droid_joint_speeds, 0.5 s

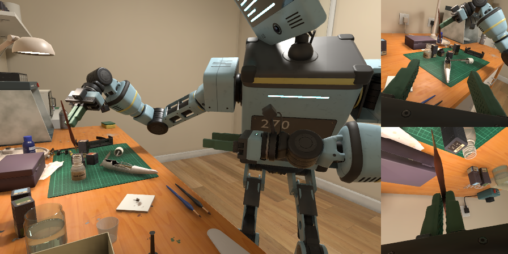R joints 7 54 73 100 81 -87 155, 362 -688 166, 74 1 -68, -2 100 -1, 6. L joints 107 12 -93 105 -146 -3 -142, 389 -221 157, -9 -100 0, -100 9 -1, 70. Torso joints 296. Camera 939 -123 298, -94 -27 -19, -28 96 2

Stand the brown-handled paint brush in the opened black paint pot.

[0.01, -0.04, 0.01, 0.01, 0.01, 0.02, -0.02, 0.95, 0.00, 0.00, 0.00, 0.00, 0.00, 0.00, 0.00, 0.36, 0.000]
